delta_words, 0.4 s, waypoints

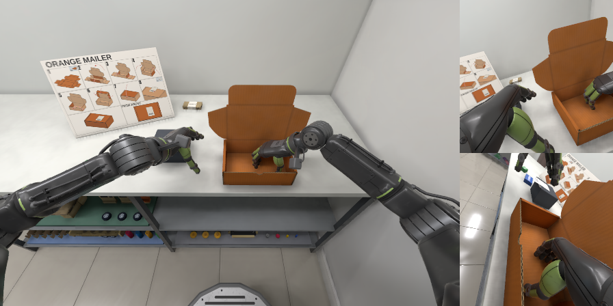R 130 520 409, 0 100 0, -86 0 51, 60, tips 15 9 125, 21 84 125, 4 85 125, -13 85 122, -28 87 109. L -97 414 390, 44 87 21, 2 22 -97, 96, tips 15 13 122, 21 -105 124, 4 -107 125, -13 -108 121, -27 -103 103. Base. Head 0 47. Camera 1337, 0 73 68, 100 0 0

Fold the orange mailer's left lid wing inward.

R right 1 down 11 near 2 tipaway 0 close 15t503505500i500500500m500501501r500499500l500501500 L right 3 up 6 away 67 cw 2 tipright 1t500500500i500498499m500500500r500500500l499497498 B500500500
